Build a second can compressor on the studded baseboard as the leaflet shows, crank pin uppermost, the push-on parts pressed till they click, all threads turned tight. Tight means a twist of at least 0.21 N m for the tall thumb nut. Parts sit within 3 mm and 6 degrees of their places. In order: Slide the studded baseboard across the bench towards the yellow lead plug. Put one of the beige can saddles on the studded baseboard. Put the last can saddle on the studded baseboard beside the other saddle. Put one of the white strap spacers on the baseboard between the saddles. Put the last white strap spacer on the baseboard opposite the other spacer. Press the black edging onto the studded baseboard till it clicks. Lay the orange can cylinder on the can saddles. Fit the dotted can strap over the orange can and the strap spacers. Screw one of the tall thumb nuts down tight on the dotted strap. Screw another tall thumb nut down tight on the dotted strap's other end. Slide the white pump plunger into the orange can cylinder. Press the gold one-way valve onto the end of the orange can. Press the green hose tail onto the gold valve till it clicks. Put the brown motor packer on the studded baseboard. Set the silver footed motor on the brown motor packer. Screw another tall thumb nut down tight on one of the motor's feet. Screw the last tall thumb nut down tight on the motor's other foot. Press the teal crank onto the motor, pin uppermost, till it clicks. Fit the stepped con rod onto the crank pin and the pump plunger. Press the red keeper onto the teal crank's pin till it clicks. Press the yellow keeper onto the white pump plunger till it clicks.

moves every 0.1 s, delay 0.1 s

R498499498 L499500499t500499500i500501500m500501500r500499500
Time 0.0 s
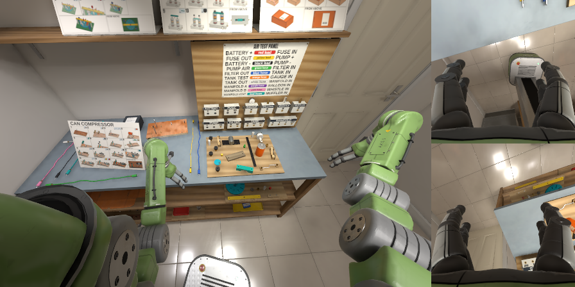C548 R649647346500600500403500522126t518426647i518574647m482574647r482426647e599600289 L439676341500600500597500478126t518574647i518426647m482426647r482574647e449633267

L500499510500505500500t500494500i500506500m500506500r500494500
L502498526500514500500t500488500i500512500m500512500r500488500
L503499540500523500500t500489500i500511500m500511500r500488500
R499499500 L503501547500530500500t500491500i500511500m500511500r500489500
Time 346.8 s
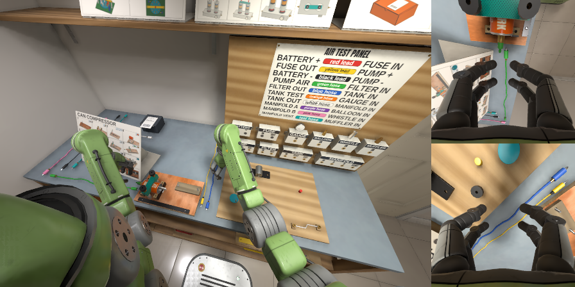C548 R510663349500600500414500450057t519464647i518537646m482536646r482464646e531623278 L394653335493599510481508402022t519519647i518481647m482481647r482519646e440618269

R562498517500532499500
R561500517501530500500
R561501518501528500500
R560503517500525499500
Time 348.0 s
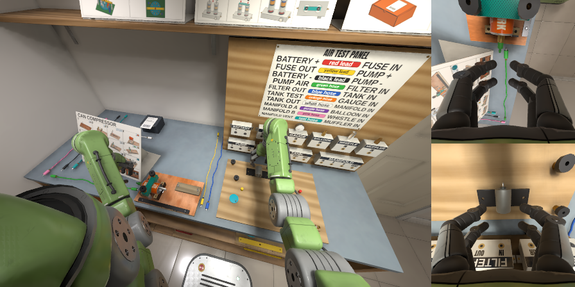C548 R557669363500600500402500522057t519464647i518537646m482536646r482464646e552623288 L393653335493599510481508402022t519519647i518481647m482481647r482519646e439618269

R499508493t500501500i500499500m500499500r500501500
R498517487t500505499i500494499m500493499r500507499
R498522486t500502500i500498500m500498500r500502500
R499521491t500503500i500496500m500497500r500503500
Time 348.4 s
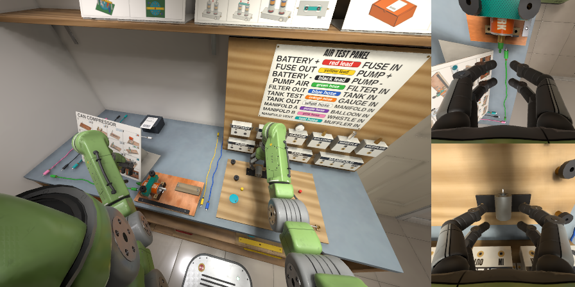C548 R556673360500600500402500521051t519467646i518534646m482533646r482467646e551626285 L393654335493599510481508402022t519519647i518481647m482481647r482519646e439618269

R500519495t500500501i500500501m500500501r500499501
R500514498
R500507499
hold
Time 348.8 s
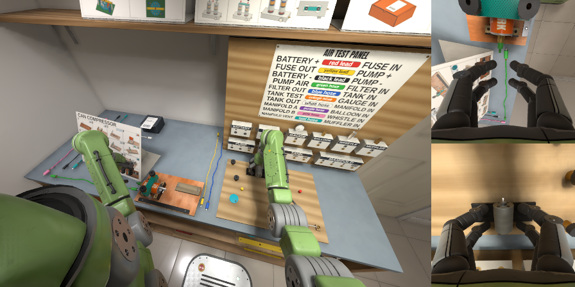C548 R556681358500600500402500521050t519467647i518533647m482533647r482467647e551630282 L393653335493599510481508402022t519519647i518481647m482481647r482519646e439618269

hold
hold
R501499499t500506500i500495500m500494500r500506500
hold
Rt500506500i500495500m500494500r500506500
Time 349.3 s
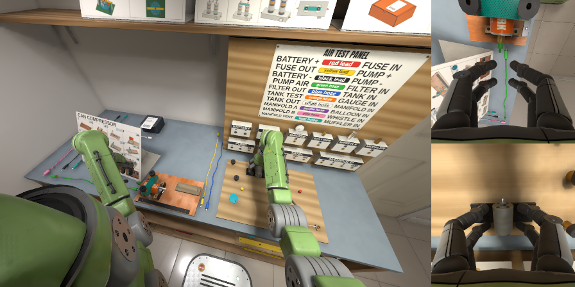C548 R555681359500600500402500521045t519470647i518531647m482530647r482469647e551630282 L393653335493599510481508402022t519519647i518481647m482481647r482519646e439618269

Rt500506500i500495500m500494500r500506500
Rt500506500i500495500m500494500r500506500
Rt500506500i500495500m500494500r500506500
Rt500501500i500495500m500499500r500502500
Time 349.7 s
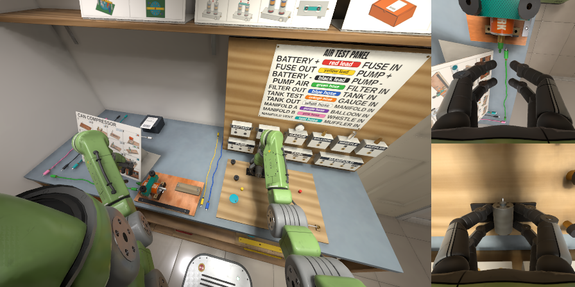C548 R556681359500600500402500521033t519477648i518526647m482525647r482476647e551630282 L393653335493599510481508402022t519519647i518481647m482481647r482519646e439618269

Rt500505498i500495499m500493498r500506498
Rt500511496i500486496m500484495r500515495
Rt500518493i500478491m500476490r500523491
R498491498t500518493i500476490m500474489r500524490
R494477497m500475490r500524491
R481469494i500477492
